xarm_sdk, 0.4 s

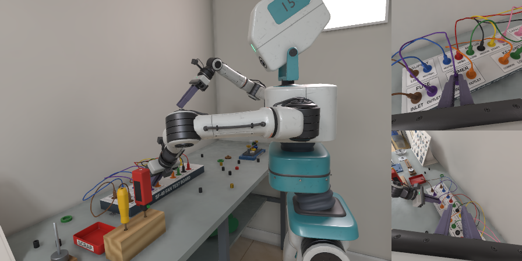R 543 -211 1235, 58 41 -71, 58 -82 0, 24. L 620 6 921, 60 -37 -71, -52 -86 0, 11. Base. Camera 115 989 1324, 28 -94 -17, -96 -28 -6
right.set_servo_cartesian([542.5, -210.7, 1235.4, 179.9, -45.1, 35.2])
right.set_gripper_position(159)
left.set_servo_cartesian([620.3, 5.5, 920.7, 179.9, -44.8, -31.1])
left.set_gripper_position(73)
base.move(0.0, 0.0, 0.0)

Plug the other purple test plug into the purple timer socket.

right.set_servo_cartesian([542.7, -210.9, 1234.9, 180.0, -45.1, 35.1])
left.set_servo_cartesian([620.5, 5.8, 904.8, 180.2, -43.8, -31.3])
left.set_gripper_position(0)
